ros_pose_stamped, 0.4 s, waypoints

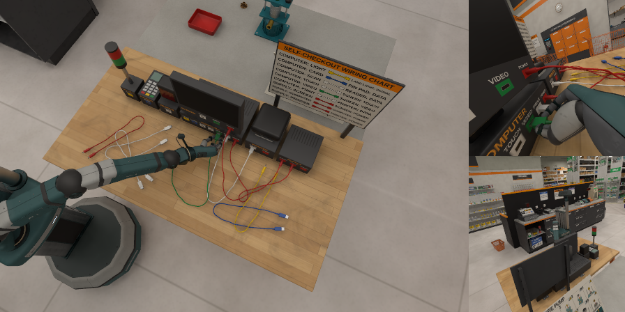R 584 703 894, -2 89 -46, 100 2 -1, 5, tips 15 32 123, 16 60 125, 7 45 63. Base. Camera 880 264 2088, -15 31 -94, 91 43 0
pose: {position: {x: 0.5841, y: 0.7032, z: 0.8936}, orientation: {x: -0.601, y: -0.609, z: -0.359, w: 0.373}}
gripper: {position: 0.0055}
thumb: {thumb_x: 0.0154, thumb_y: 0.0320, thumb_z: 0.1234}
index: {index_x: 0.0161, index_y: 0.0603, index_z: 0.1246}
middle: {middle_x: 0.0069, middle_y: 0.0447, middle_z: 0.0626}
base: {forward: 0.0000, left: 0.0000, turn_left: 0.000}

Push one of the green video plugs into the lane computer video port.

pose: {position: {x: 0.5821, y: 0.7056, z: 0.8938}, orientation: {x: -0.601, y: -0.609, z: -0.359, w: 0.373}}
gripper: {position: 0.0000}
thumb: {thumb_x: 0.0206, thumb_y: 0.0611, thumb_z: 0.1104}
index: {index_x: 0.0207, index_y: 0.0322, index_z: 0.1105}
base: {forward: 0.0001, left: 0.0000, turn_left: 0.000}
